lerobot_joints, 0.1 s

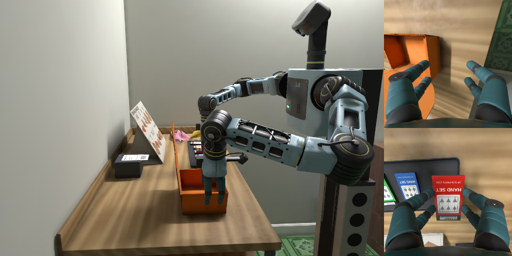R joints 78 64 -91 112 80 -81 -39, 431 -263 86, 0 0 -100, 3 100 0, 49, tips 19 -31 131, 19 33 131, -19 33 131, -19 -32 131. L joints 31 58 -24 99 85 -95 -64, 464 296 130, 1 -37 -93, -3 93 -37, 67, tips 19 41 131, 19 -42 131, -19 -42 131, -19 42 131. Torso joints 754. Base. Camera 547 1083 490, -3 -98 -22, -100 4 -1
{"right_j1.pos": 77.6, "right_j2.pos": 64.2, "right_j3.pos": -91.0, "right_j4.pos": 112.5, "right_j5.pos": 80.1, "right_j6.pos": -80.9, "right_j7.pos": -39.2, "right_grip.pos": 43, "right_thumb_x.pos": 18.6, "right_thumb_y.pos": -31.4, "right_thumb_z.pos": 130.5, "right_index_x.pos": 18.6, "right_index_y.pos": 33.4, "right_index_z.pos": 130.9, "right_middle_x.pos": -18.6, "right_middle_y.pos": 33.2, "right_middle_z.pos": 130.8, "right_ring_x.pos": -18.6, "right_ring_y.pos": -31.6, "right_ring_z.pos": 130.9, "left_j1.pos": 31.0, "left_j2.pos": 58.1, "left_j3.pos": -24.0, "left_j4.pos": 99.3, "left_j5.pos": 84.6, "left_j6.pos": -94.6, "left_j7.pos": -63.8, "left_grip.pos": 60, "left_thumb_x.pos": 18.5, "left_thumb_y.pos": 41.5, "left_thumb_z.pos": 131.1, "left_index_x.pos": 18.6, "left_index_y.pos": -41.6, "left_index_z.pos": 131.3, "left_middle_x.pos": -18.6, "left_middle_y.pos": -41.6, "left_middle_z.pos": 131.3, "left_ring_x.pos": -18.6, "left_ring_y.pos": 41.6, "left_ring_z.pos": 131.0, "t1.pos": 753.9, "forward.pos": 0.0, "left.pos": 0.0, "turn_left.pos": 0.0}

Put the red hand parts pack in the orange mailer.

{"right_j1.pos": 81.5, "right_j2.pos": 53.3, "right_j3.pos": -90.6, "right_j4.pos": 112.4, "right_j5.pos": 82.3, "right_j6.pos": -85.3, "right_j7.pos": -29.0, "right_grip.pos": 30, "right_thumb_x.pos": 18.6, "right_thumb_y.pos": -18.9, "right_thumb_z.pos": 127.6, "right_index_x.pos": 18.6, "right_index_y.pos": 12.5, "right_index_z.pos": 126.7, "right_middle_x.pos": -18.6, "right_middle_y.pos": 13.5, "right_middle_z.pos": 126.3, "right_ring_x.pos": -18.6, "right_ring_y.pos": -12.0, "right_ring_z.pos": 126.1, "left_j1.pos": 31.1, "left_j2.pos": 58.0, "left_j3.pos": -24.0, "left_j4.pos": 99.2, "left_j5.pos": 84.6, "left_j6.pos": -94.7, "left_j7.pos": -63.8, "left_grip.pos": 60, "left_thumb_x.pos": 18.5, "left_thumb_y.pos": 41.7, "left_thumb_z.pos": 131.1, "left_index_x.pos": 18.6, "left_index_y.pos": -42.0, "left_index_z.pos": 131.3, "left_middle_x.pos": -18.6, "left_middle_y.pos": -42.1, "left_middle_z.pos": 131.5, "left_ring_x.pos": -18.6, "left_ring_y.pos": 42.4, "left_ring_z.pos": 131.2, "t1.pos": 753.0, "forward.pos": -0.1, "left.pos": 0.2, "turn_left.pos": 0.0}
